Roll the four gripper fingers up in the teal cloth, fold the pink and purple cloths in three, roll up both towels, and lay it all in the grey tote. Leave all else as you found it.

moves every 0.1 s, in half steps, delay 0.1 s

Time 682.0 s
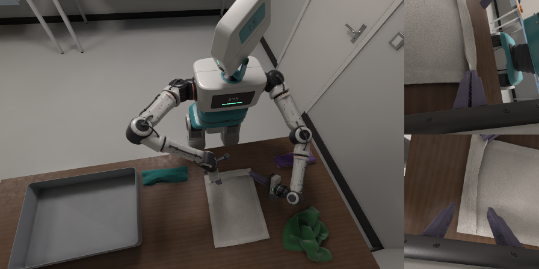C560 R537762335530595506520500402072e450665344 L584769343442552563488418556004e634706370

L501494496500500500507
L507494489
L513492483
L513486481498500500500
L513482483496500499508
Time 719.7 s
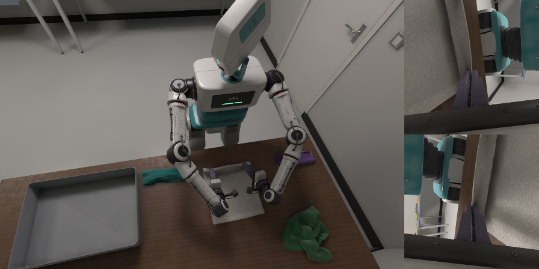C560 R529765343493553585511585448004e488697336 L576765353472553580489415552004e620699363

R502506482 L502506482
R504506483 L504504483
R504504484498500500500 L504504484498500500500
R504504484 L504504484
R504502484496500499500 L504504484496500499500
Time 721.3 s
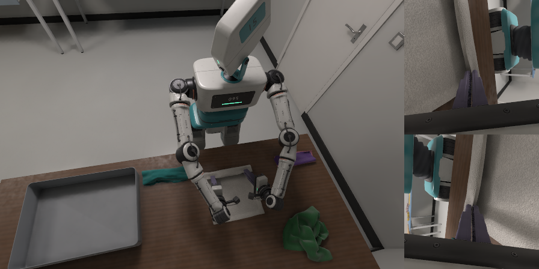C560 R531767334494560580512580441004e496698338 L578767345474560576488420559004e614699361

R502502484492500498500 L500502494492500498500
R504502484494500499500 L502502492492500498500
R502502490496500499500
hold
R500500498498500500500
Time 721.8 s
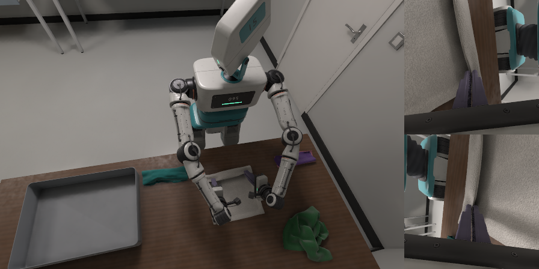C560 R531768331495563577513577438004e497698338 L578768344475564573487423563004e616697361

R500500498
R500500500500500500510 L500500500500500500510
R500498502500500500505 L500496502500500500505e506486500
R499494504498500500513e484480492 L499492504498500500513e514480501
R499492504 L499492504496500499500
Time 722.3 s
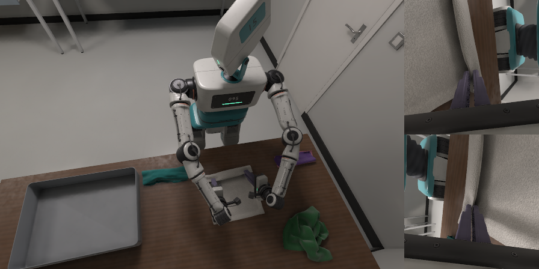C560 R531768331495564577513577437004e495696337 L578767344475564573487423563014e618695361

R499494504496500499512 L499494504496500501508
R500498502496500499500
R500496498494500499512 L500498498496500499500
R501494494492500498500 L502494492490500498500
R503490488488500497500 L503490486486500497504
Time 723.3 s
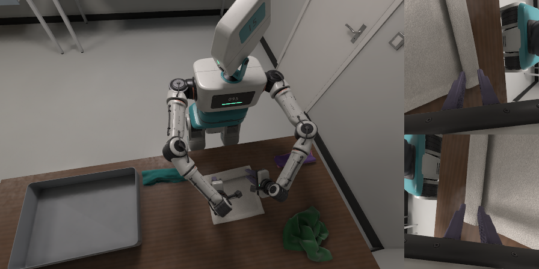C560 R532762328499580560516560421034e479680335 L578762341477580556483440578033e631682364

R499480506473502491505e442448508 L500480500472498497506
R498482510471502491500e441444514 L500482502470498497500
R497484512471502491506 L501484502469498498506
R497488512474502489500 L501488504471498499500
R498494510474500489503 L499492504472500497503
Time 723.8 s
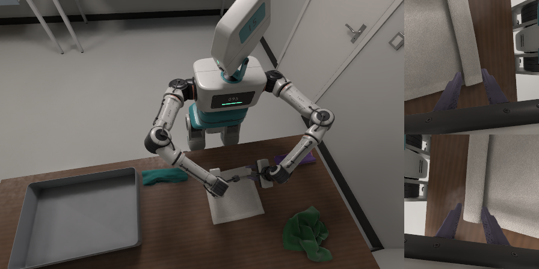C560 R531757330507593537519535408045e463667338 L579757341479593531481465592045e643669372

R498498508473500491500 L499498504474500498500
R498500508475500492503 L499500504474500498500
R498502508477500492500 L499502506474500498500
R498502508475502492503e473474518 L499502506474498498506
R498502510475502492500 L498502508474500498500
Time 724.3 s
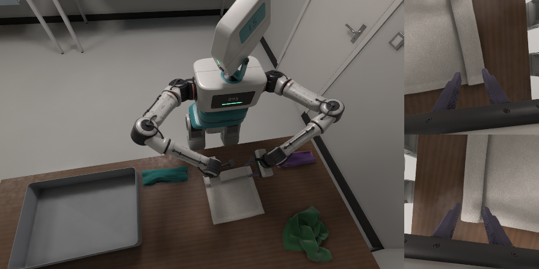C560 R531757332515598513520510403054e454661343 L578757342482598506480490597054e649662378

R498500510475500492503 L499502510474500498500
R498502510475498492500e476496513 L499502510474500498500e504474516
R498504510475498494503e475510510 L498502510476500498506e501476511
R498504510475500494500 L497504512476500498500e500484508
R498504508477500492500 L497506512476502498500
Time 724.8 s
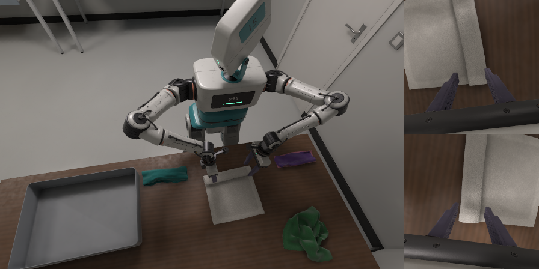C560 R530757335522597489520484403060e447660347 L578757345484597481479515597060e650656382

R501502504487500495500 L498502508486502499500
L500500502496500499500
R500502500
hold
hold
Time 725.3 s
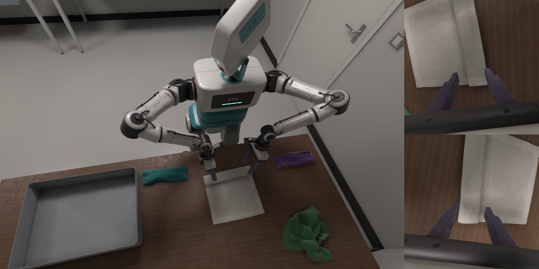C560 R530758336525595481520476405060e446660347 L577758346485595473480524595060e650656382

hold
R499518506500502508491 L497518512504498493491
R497534512502504515482 L494534523507496487482
R498538510502502515500 L495538521507496487500
R499536506499502510487 L499536514504498491481
R500534502 L500536506501500494500
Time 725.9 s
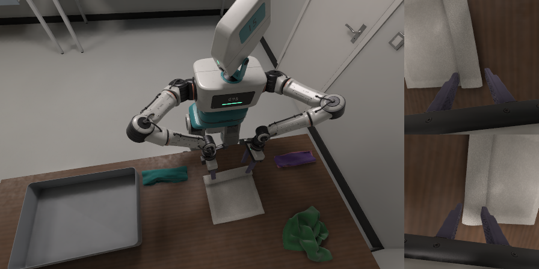C560 R530765338516597482520479404041e455663342 L576765350493597477480521596042e643659375

R500534500500500502500 L500534500
R500528498e504526493 L500528498e490514489
R500520498 L500520498
R500510500 L500510500
R500504500498500500494 L500506500498500500494
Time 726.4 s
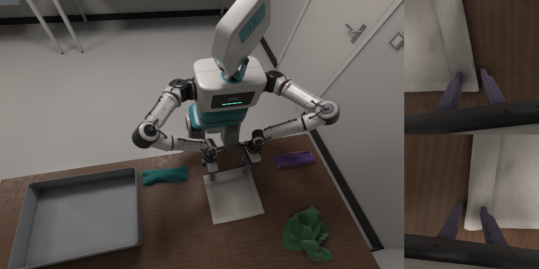C560 R530772338515597481520478404041e457668340 L576772350494597477480522596041e641662372

R500504500498500500500
R500502500498500500489 L500502500498500500488
R500502500494500499500 L501502502496500499500
R500502502492500498494 L501504502492500498494
R498502501492500498500 L501504502490500498500
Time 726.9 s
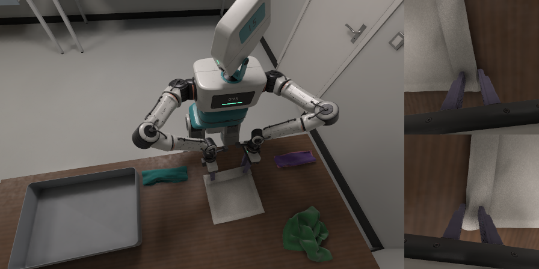C560 R530772338516596477520474406026e456669340 L576772350495596473481526595025e640663372

R498504501490500498492 L501502502490500498493
R498504501486500499500 L501504502488500497500
R498502500484500498494 L502504500484500496494
R498502500482500498500 L502502500483500496500
R500502500483500496493e503530497 L500502500482500498492
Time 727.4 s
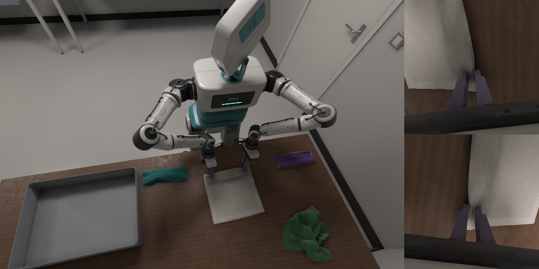C560 R530772338518592465519462410014e457672340 L576772350498592461482538591015e638666370

R500502500484502496500 L500502500486500499500
R500500498488502497500 L500502498488500497495
R500500498492500498500 L502502499490498498495
R500500498494500499500 L502504500494498499500
L502504500498500500500
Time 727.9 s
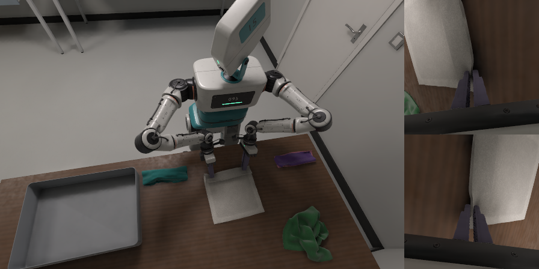C560 R530772338520587455518451415008e457677339 L576771350500586450482550585007e636670368

hold
hold
R497496505512500503500 L501500504512500501500
R495490511521500505500 L499494510524500504500e515460516
R496486516527500507500 L500490516530500505500
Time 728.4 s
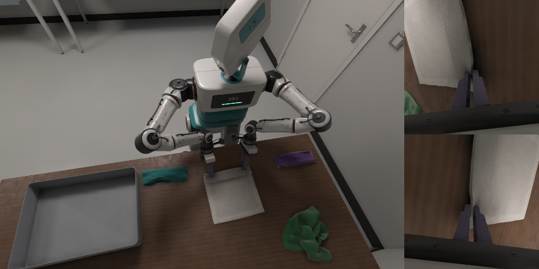C560 R529771339519589459518455412008e456674340 L576771350499589454482546587007e637666369

R498488516528500505500 L498488516530500505500
R499488514528500505500 L498488516529498507500
R497488514527500507500 L497488514527500507500
R496488516527500507500 L497490514527500507500
R496490516528500505500 L497490514528500505500
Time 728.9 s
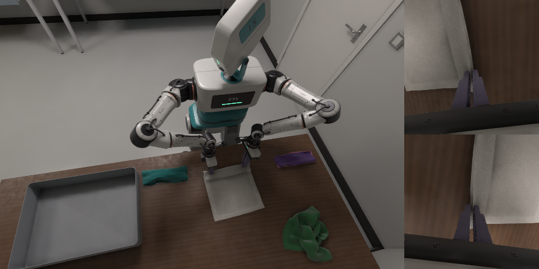C560 R529767343514597483520480404007e454666342 L576767355494597478480520596006e642659374

R496492517528500505500 L497490514528500505500
R496492517528500505500 L496490516528500505500
R496490516527500507500 L498490516527500507500
R496490516527500507500 L498492516527500507500
R498492516527500507500e509506496 L498492516528500505500e507514498
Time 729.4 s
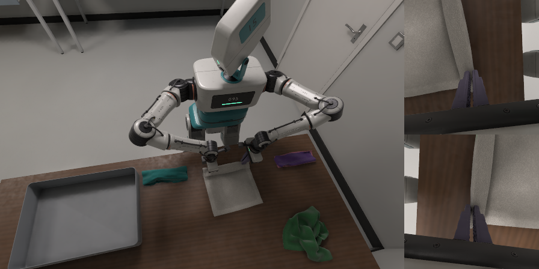C560 R528765347509599508520506402007e454666342 L575765358488599503480494598006e645660376

R496494516528500505500e510508494 L497494514530500505500e500518494
R497494512526500504500 L497494512528500505500
R498496510525500506500 L497496512528500505500
R498498510527500507500 L498498508528500505500
R498498508529500507500 L499498506528500505500
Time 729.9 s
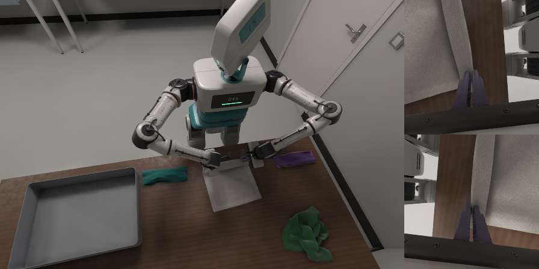C560 R527763351504594533519532407006e457670340 L574763362483594529481468593006e645667373

R499498506530500505495 L500498506530500505500
R499498504532500506500 L500498506532500506500
R499500504533500508500 L499500504533500506500
R500500502533500508500 L500500502533500506500e476540482
R500498500532500506500 L500500500533500506500
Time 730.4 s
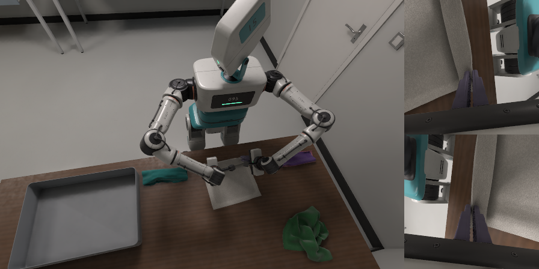C560 R527762352498580560516559421004e465680337 L574762363478581555483441579005e640678369

R500498500532500506500 L500498500533500506500
R500500498529500507500e545534493 L500498498529500507500
R501500496527500507500 L501500496525500506500
R501500496523500506500 L501500494524500504500
R501500494520500503500 L502502492520500503500
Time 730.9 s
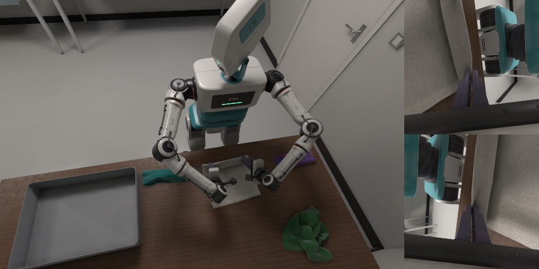C560 R527762351494560580512579441004e476689335 L574762362474561575488421560005e632690365

R502502492514500501500 L502502492514500503500
R502504490508500502500 L502502492508500502500
R503504488 L503504486504500499500
R502504484 L504506483e479504495
R503506480 L505506481e477504492
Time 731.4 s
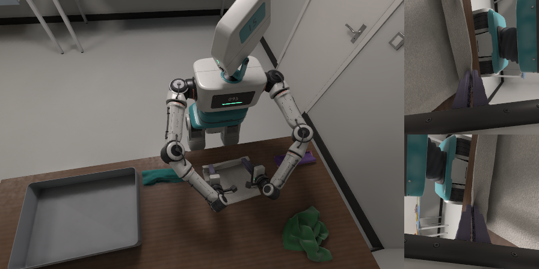C560 R528763348493553585511585448004e482694335 L575763359472552581489415552005e626694363

R503506478 L504506476e476506496
R504506476 L504506476
R503506478 L505506479
R505506481 L505508481
R504504483 L505506481498500500500
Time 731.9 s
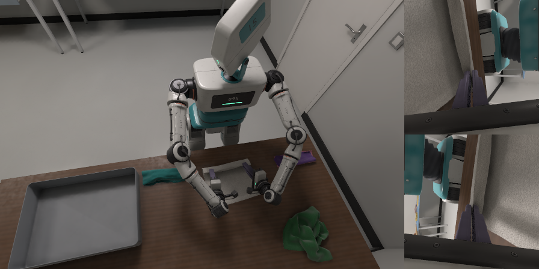C560 R529764342493553585511585448004e489697336 L576764353472552581489415552005e619697362

R504506484 L504506483
R504506484498500500500 L502506484496500499500
R502506484496500501500 L502506484496500499500
R502506484496498501500 L504506484496500499500
R502504490 L502504492
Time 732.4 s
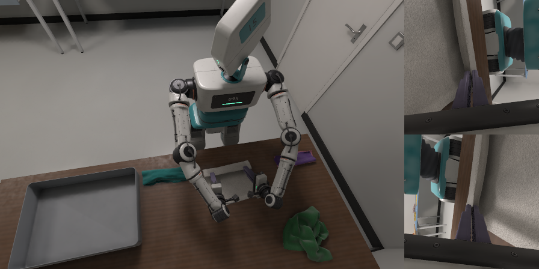C560 R530766338493555583511583446004e494699337 L577766348473555579488417554005e614699361

R500502498498500500500
hold
hold
L500500498
R500498500502500500500 L500500500
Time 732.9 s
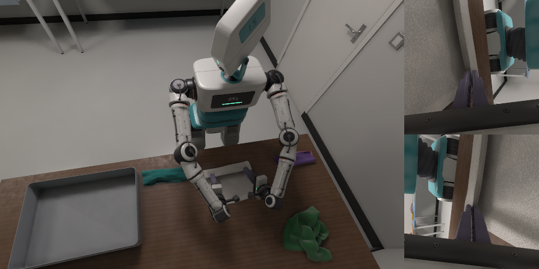C560 R530766337493556583511583445004e494699337 L577766348473555579488417554005e613699361

R499494504504500501500 L498496508502500500500
R500492508508500502500 L499492514506500501500
R499492512508500502500 L498492518508500502500
R497494514506500500500 L496494517506500501500
R497498514506500500500 L495496519504500501500
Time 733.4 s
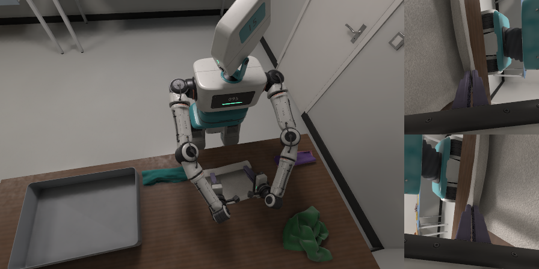C560 R530765339493552585511585449004e494700337 L576765351472552581489415551005e616699362

R497500514 L497500520504500501500
R497502514504500501500 L498502516504500501500
R498502510e497494497 L497504512
R499506504 L499506504
R501508496 L502508499
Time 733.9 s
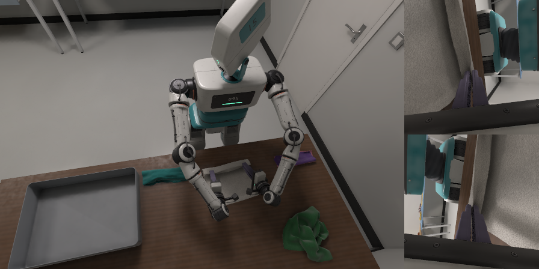C560 R529765342493549587511587451004e492700337 L575765355472550582490414549005e619699362

R502512492501500502500e531508508 L502512492
R503512486500500502500e541504508 L503514488
R503506488e527502507 L502510492
Re510498502 L501504496
hold
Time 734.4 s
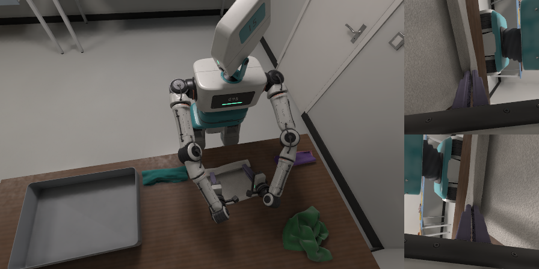C560 R530767339493550586510587451004e499701339 L576767353472549582490413549005e615702362

hold
hold
R502500492496500499500 L502502492496500499500
R502502484492500498500 L504502483490500498500
R503502480490500498500 L505502479488500497500e501478496
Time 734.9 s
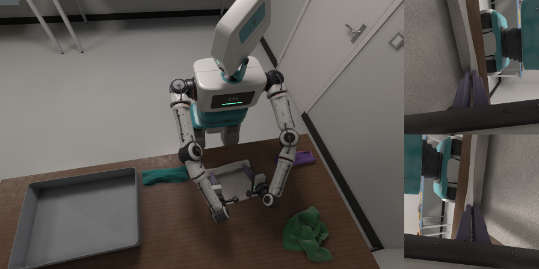C560 R530767338493552585511585449004e499700338 L576767352472551581489414550005e615701362

R505502481488500497500 L505502479486500497500
R505502481486500497500e485490492 L503502480486500497500
R503502478486500497500 L505504479486500499500
R503504480488500499500 L505504481488500499500
R504504484490500499510 L504502484490500498510
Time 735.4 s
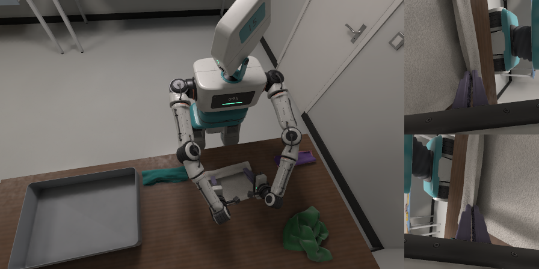C560 R531768333494561579513579440004e497697337 L577768346473561575488421560005e617697361

R501500494492500498505 L502500492492500498504
R498496501496500499513 L500496500494500499512
R499494504498500500500 L499494504
R501492504498500500504 L499494504498500500503
R500496502496500499500 L499496504498500500500
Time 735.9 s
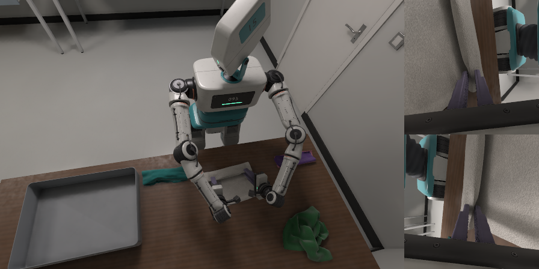C560 R531767332495565576513576436008e493693336 L577767345474565572486424564018e620693361

R499498498494500499503 L500498500496500499500
R502494492492500498500 L502494492490500498500
R503490486488500497500 L501488486486500497504
R502484484483500496500 L502482484484500498500
R502480484479500495509 L504480483480500497506
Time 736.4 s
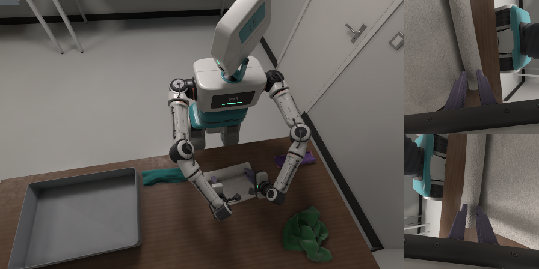C560 R531765330496571570515570430019e487687335 L578765344476571566485430570022e625687362

R502478490477502494500 L503480486476500496500
R501480494475502494506 L501480494474500496507
R500480498471502493500 L500480500470498497500e548442522
R500478502469502490507 L500478500468498496506e547436528
R499478504469502490500 L501480502468498496500
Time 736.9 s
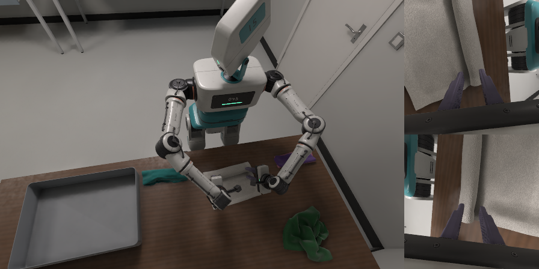C560 R532760329501586550518549415041e472672336 L578760341478586546482451585041e636673367

R499482504468502490506 L500482502468498498507
R499488504468500488500 L500486502466498498500
R499492506470500488504 L499492504468498498503
R499496506471502491500 L499498506470500497500
R499500506473502491503 L500500506472500497503e516464525
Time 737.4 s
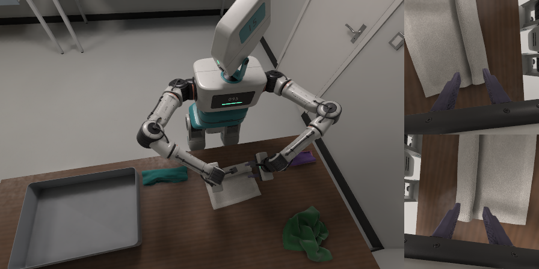C560 R532756330512597522520519404051e458662341 L578756342481597516479480596051e646662376

R498502508473500491500 L499500506472500497500
R498502508473500491503 L499500506472500497503
R498500510473500493500e471488515 L498502508472500497500
R498500510473500493503e470500513 L499502510472500497504e507482514
R498502510473500491500e472504512 L499502512472500497500e514500512
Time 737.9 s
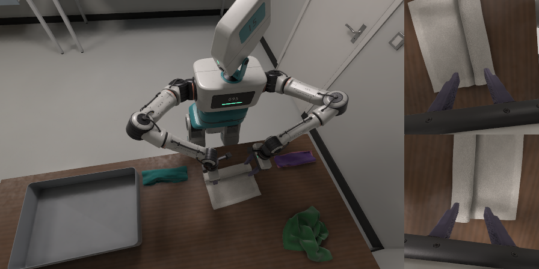C560 R531756332519598496520492402060e450658346 L578756344484598488479508598061e648654381

R497504512473500491503e475510510 L497502512472500497503e515512508
R497504512473498493500e480514507 L497502512472500497500e508514500
R497502512475498494500e485514502 L497502512472502495500
R499500506483500494500e493508502 L498502508484502498500
R500502502
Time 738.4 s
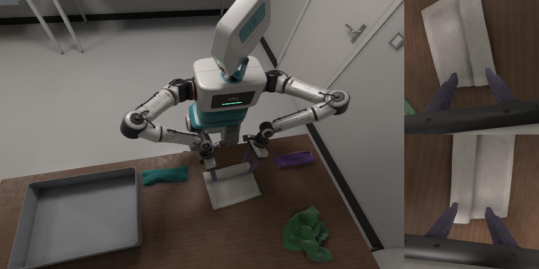C560 R530757335527592473519467408063e445661347 L577757348487592464481533592064e650656381

hold
hold
R498518518508502510490 L495518521508498494490
R493536535512504517481 L489538543517496488480
R494542533512504517500 L492542539517496488500
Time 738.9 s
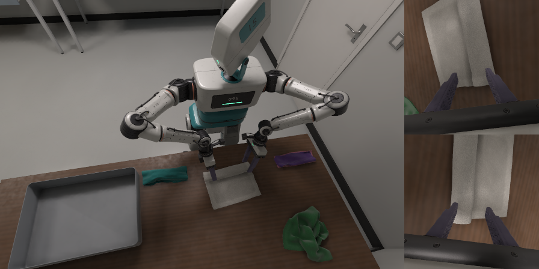C560 R530760338523594474519470407063e450662345 L576760351489594467481530593064e646658377

R494540525509502513490 L495538528512496493479
R497536512 L499536514
R500534502500500502500 L500534502
R500528498 L500528498
R500522498e497526495 L500522500
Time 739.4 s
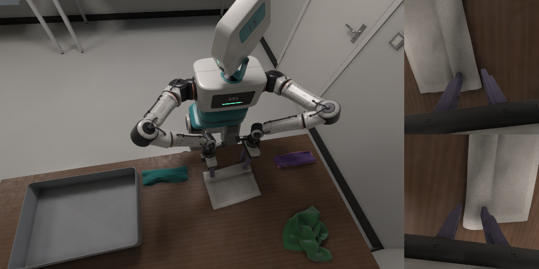C560 R529770342515596478520476405043e456667341 L575770355494596474480524595043e642664372

L502516500500500498500
R498508500500500500494 L504512501500500498493
R500504498498500500500
R499502498496502499488 L505506503498498500488
R498502500494502499500 L505506503494498499500e491502496
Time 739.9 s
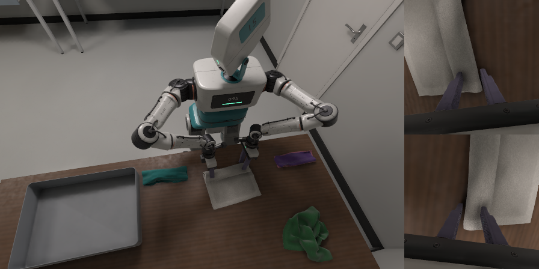C560 R529772342516596477520474406031e456670340 L575771355495596472481527594032e641665372

R498502501492500500493 L503504503493498496492e492502492
R498502501490500499500 L505504503491500496500
R498504501486500499494 L503504503488500497494
R498504501484500498500 L503504503484498496500
R498504500483500496492 L504504501483498496493
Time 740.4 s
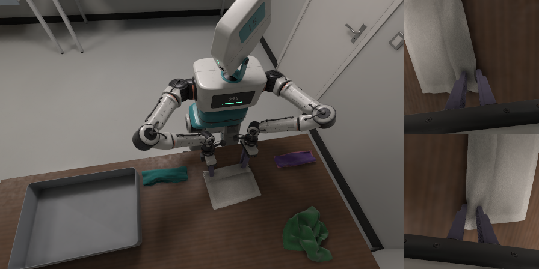C560 R529771342518592466519463409021e457673339 L575771355497592462481537591021e638668369

R498502500481500495500e505538497 L502504500481500495500
R498502500478502497492e501550494 L502502499481500495492
R499504498480502497500 L502502499483500496500
R499504498484500496493 L502500499484500496500
R499502498490500498493e500528500 L502500500488498497500e472516487
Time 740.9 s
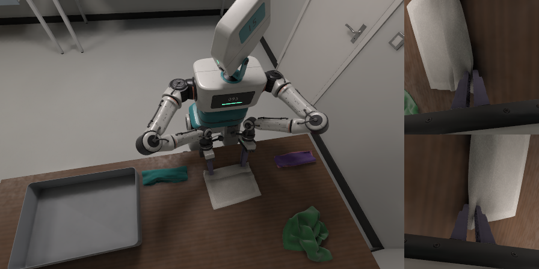C560 R529771342521584450517447417013e458683338 L575771355500584446483553583007e633675365

R499502498492500498494e493526502 L502500499492498498500
R499502498496500499494e499518504
R499502498498502501494e502508499
R499502498e500504498
R499504498500500500500
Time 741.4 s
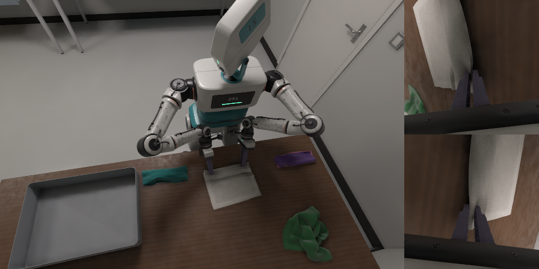C560 R529771342522581446516442420012e458686339 L575771355501582442483557580007e630676364

hold
hold
R498502501515500506500 L501500502514500501500
R495500505529500507500 L501498504528500503500
R496498509533500508500 L500496508532500506500
